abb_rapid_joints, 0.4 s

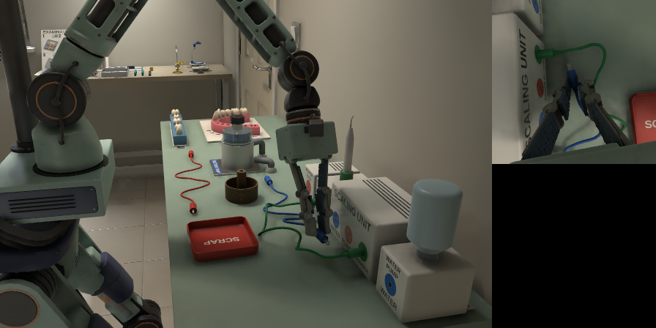R joints -2 33 -24 109 -18 33 77, 487 -252 68, 4 -41 -91, -98 -17 3, 14. Torso joints 358. Base. Camera 222 -914 450, 18 92 -35, 98 -20 0
MoveAbsJ [-1.9,32.5,-23.8,108.7,-17.8,32.6,76.5], vmax, fine, tool0;
g_MoveTo 14.4;
Set_torso [357.8];
Set_base [0.0,0.0,0.0];

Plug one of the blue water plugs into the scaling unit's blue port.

MoveAbsJ [7.7,27.8,-14.6,113.7,-17.4,26.1,56.8], vmax, fine, tool0;
g_MoveTo 0.0;
Set_base [0.1,0.0,0.0];
